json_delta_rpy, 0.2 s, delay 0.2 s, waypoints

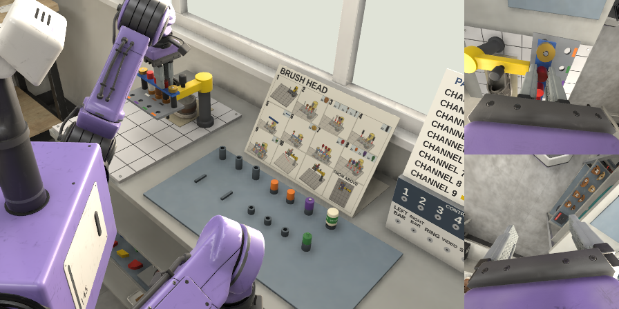R 380 -188 334, 0 0 -100, 0 100 0, 94. L 158 714 258, 0 1 -100, -72 -70 0, 19. Base. Camera 398 -591 1001, -3 79 -61, 100 3 0

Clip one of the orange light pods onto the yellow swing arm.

{"right": {"position": {"x": -0.3, "y": -0.2, "z": 0.2}}, "left": {"position": {"x": 0.2, "y": 0.3, "z": 5.2}, "rotation": {"roll": -0.2, "pitch": -0.4, "yaw": 0.9}, "grip": 0.34}, "base": {"forward": 0.1, "left": -0.1, "turn_left": 0.0}}
